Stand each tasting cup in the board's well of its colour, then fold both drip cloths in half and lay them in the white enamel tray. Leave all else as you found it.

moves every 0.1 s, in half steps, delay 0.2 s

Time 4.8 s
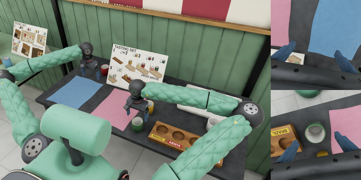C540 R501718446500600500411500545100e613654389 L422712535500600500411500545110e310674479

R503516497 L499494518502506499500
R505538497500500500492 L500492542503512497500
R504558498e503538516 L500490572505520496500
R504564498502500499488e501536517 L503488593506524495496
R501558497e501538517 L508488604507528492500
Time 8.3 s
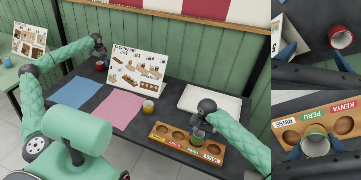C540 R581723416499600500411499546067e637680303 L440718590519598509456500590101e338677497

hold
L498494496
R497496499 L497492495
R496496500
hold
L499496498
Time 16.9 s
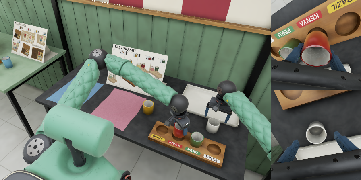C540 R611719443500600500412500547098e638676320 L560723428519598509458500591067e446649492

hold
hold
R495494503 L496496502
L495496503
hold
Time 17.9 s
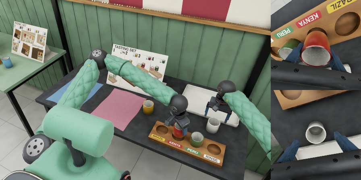C540 R611718443500600500412499547098e638676321 L560723428519598509458500591067e446649492

R500556504 L497532499
R499562503500500500490 L498528501
R497556499 L497524499
R497542499499500498482e502510508 L497520497500500500515
R497522499e501504511 L497512497
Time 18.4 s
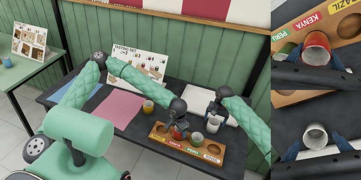C540 R612731444499600500412499547088e638681321 L560731428519598509458500591067e447654494

R497504499500502500488
L498496501500502500500
L498492501
R497496499500502500500 L497474499e503494497
R497492499 L494452501
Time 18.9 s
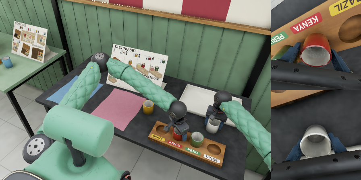C540 R612736444500600500412500548068e638681321 L560733428519598509459500591082e448655494

R497478499 L486426513
R496458495 L475418531500500500504
R492436482 L455438556498500505500e443490520
R486426460500496500500 L438468577495500509507e429508528
R481446434500488500500 L429490590496500511500e423522533
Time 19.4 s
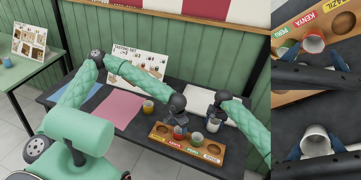C540 R612731444499600500413500549068e638679320 L557719433518598509459500591082e438648495

R476476414500480500500 L431498589496500511503e426528532
R476492401500478500500 L434500590496500511500e427526527
R476498399500480500500 L434502590495500509503e425524524
R475500402500482500500 L430500592495500509500e426528521
R474500411498482501500 L429500590498500510503e431528518
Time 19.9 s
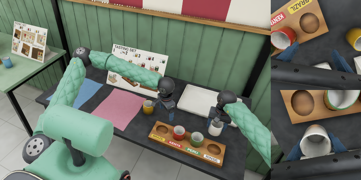C540 R607722424500600501407500536068e637682299 L540717456509599504459500591095e415652502

R479500430498486501500 L433502588498500510500e439526515
R486500451498490501500 L437500584497500508500e443522511
R491498476 L449498567497500508500e459518508
L464498545e476514505
L480496524
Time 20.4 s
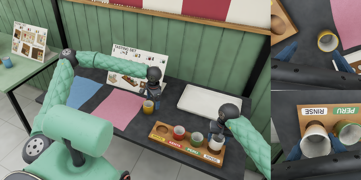C540 R602723406499600500403499525068e634687285 L522718478502600501459500591098e397657505

hold
L497496499
hold
hold
hold
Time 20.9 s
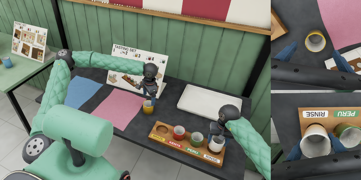C540 R602723405499600500403499525068e634687285 L519718483500600500459500591098e394657505

R498510501 L497516499
R500526500 L498538496500500500494
R500532500 L498558496
R497528499 L497564499500500500495e515536509
R496524500 L497558499e512530508
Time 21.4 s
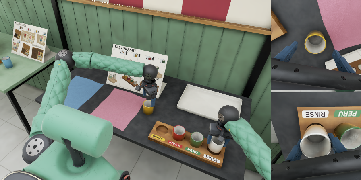C540 R603727405499600500403499525068e634688284 L519724483500600500459500591092e395661506

R497520499501500497514 L497544497500500500482
R497510499 L497522499
L497506499500500500488
R497496499500502500500
R497492499 L497496499500502500500
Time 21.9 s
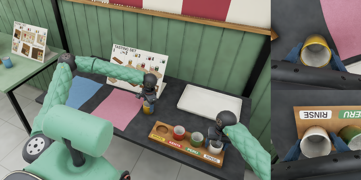C540 R602733405500600500403500525082e634689284 L519736483500600500459500591067e396665507

R497474499
R498452501 L497492499
R498426501 L497474499
R497414499 L499452494
R497420497 L509432472
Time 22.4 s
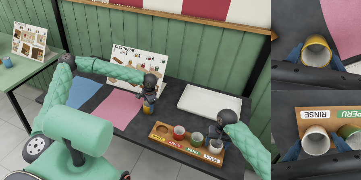C540 R603727406500600500403500526082e634688285 L519735483499600500460500592067e396664507

R497440497 L519428445e537464490
R499468498 L529450419e557470489
L536480402e571486492
L539498394e582494491
L539500394e583494488
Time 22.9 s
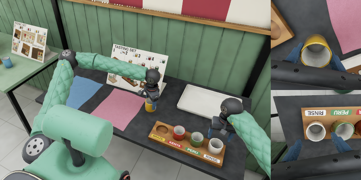C540 R603713405500600500403500526082e634685286 L524722470500600501460499592067e405656505

L537498395e585490483
Re500494504 L534500401e582494482
L527498419e568502486
L518498443e550504490
L507498472e529506496
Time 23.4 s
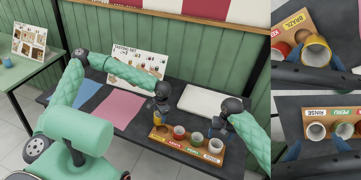C540 R603713405500600500403500525082e634684287 L535723444499600501460499592067e425652500

Le513506499
L497496499
hold
hold
hold
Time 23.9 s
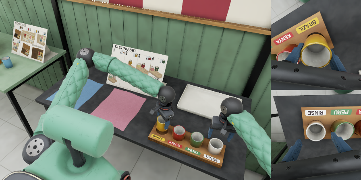C540 R602713405500600500403500525082e634684287 L537723438500600500460500592067e428652500

hold
R497496497
hold
hold
hold
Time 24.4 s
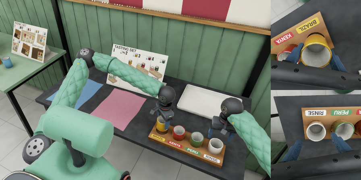C540 R603713405500600500403500525082e634684286 L537723438500600500460500592067e428652500

L498510501
L499526503
L498532501
L499528498
L499524498
L497522499499500498515
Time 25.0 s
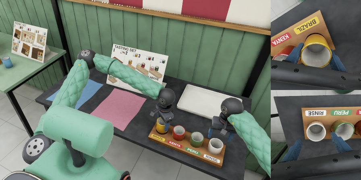C540 R603713405500600500403500525082e634684286 L537729439499600500460499592067e429655500

L497512499499502498500
R495496503500502500500
R483496510500508500500
R464496523500516500495 L497494499
R442496537500524500500 L496476500
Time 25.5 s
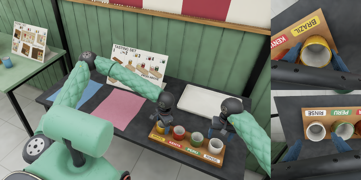C540 R602713406500600500404500527082e634684288 L537733439500600500461500592082e429658501

R427498547500532500492 L494454501e499480494
R420498550500536500500 L484430509
R415496554500538500496 L471416518500504500494
R415496554500538500500e507468592 L451436533500512500500
R416496556501538502496e501464594 L435462545500522500489
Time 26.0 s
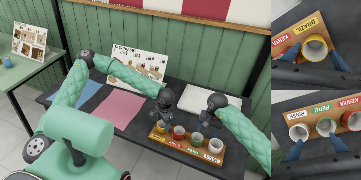C540 R586713416500600500414500551070e637677306 L535723440500600500461500592082e424651500

R416498556503538501500e497466594 L420484556500526500500
R417498554500538500497 L414492562500526500495
R417498554500538500500 L410496563500526500500e399530515
R416498556500538500496 L410496563501526502496e399528511
R415498554503540501500 L411494565501526502500e398530507
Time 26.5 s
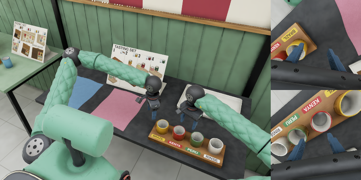C540 R564714431500600499436501577063e636667331 L517716454500600500480500598066e398655505

R417498554503540501497 L413496564500526500495e398532503
R417498554500538500500 L411496565500524500500
R417498554500538500496e465472606 L410496563500524500495
R417498554500538500500e461472602 L410496563501524502500
R417498554501538502496e457476599 L412494562503526501495
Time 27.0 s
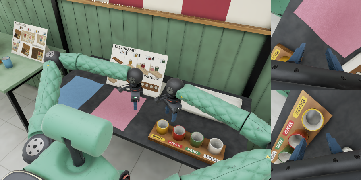C540 R542714446500600500467500594052e628658358 L494716471500600500504500600052e369661504

R415498554501538502500e452478601 L412494562502526499500
R417496554502538499497e448476599 L411494565500526500495
R419498555502538499500e447482595 L412496562501524502500
R419498555501538502496e443486592 L414496562501524502496
R419498553501538502500e440486589 L416496561500524500500
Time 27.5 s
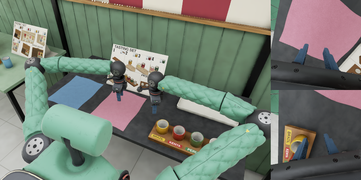C540 R521714460501600500502500600045e615650382 L470715488500600500527500596042e343669497

R420498552500538500497e434486587 L423496557500522500500
R420498552500538500500e433486584 L438494546501518502500
R428498549503534501500e437490573 L457494531501514502500
R444498537503528501500e449496557 L480496514
R461498525503520501500e462500542 L495496503502502499497
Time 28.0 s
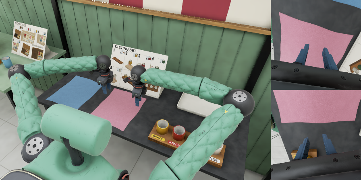C540 R499715475500600499536501593038e599644402 L451715502500600499545500589038e326674490

R479496512500510500500
hold
hold
hold
hold
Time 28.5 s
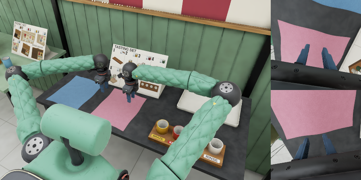C540 R492715480500600500547500589038e593642407 L449715504500600500547500588035e324674489

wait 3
R503498497 L504496494
L506496493
hold
hold
R500496496
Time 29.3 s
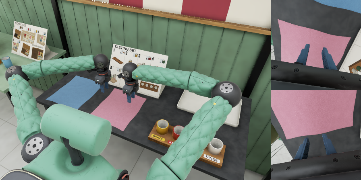C540 R492715480500600500546500589038e594642407 L449715503500600500547500589035e325674489

hold
R501506497 L501506497
R502524499 L501524497
R504552498 L502550499
R504574498 L500574500
